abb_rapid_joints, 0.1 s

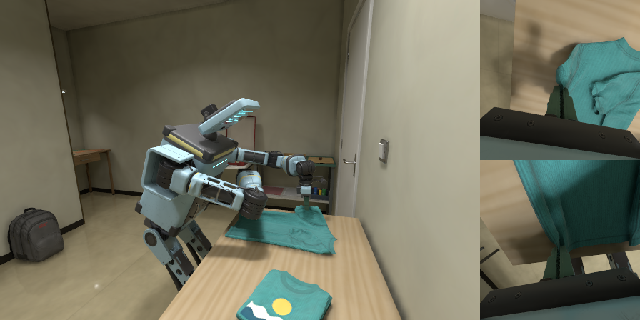R joints 98 -6 -93 112 -107 89 -62, 242 121 830, -9 12 -99, -1 -99 -12, 3. L joints 105 29 -78 88 74 -95 57, 570 150 871, 7 4 -100, 0 -100 -4, 3. Torso joints 391. Base. Camera 585 -972 1346, -30 93 -20, 95 31 -2
T_ROB_R: MoveAbsJ [98.2,-5.8,-92.6,112.2,-107.4,88.6,-62.5], vmax, fine, tool0;
T_ROB_R: g_MoveTo 3.2;
T_ROB_L: MoveAbsJ [105.0,28.6,-78.2,88.0,73.8,-94.6,57.3], vmax, fine, tool0;
T_ROB_L: g_MoveTo 3.4;
Set_torso [390.7];
Set_base [0.0,0.0,0.0];

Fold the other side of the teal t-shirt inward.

T_ROB_R: MoveAbsJ [98.1,-2.8,-91.7,115.9,-108.3,87.4,-62.2], vmax, fine, tool0;
T_ROB_R: g_MoveTo 2.6;
T_ROB_L: MoveAbsJ [107.3,25.7,-79.7,87.1,74.3,-95.9,59.5], vmax, fine, tool0;
T_ROB_L: g_MoveTo 0.3;
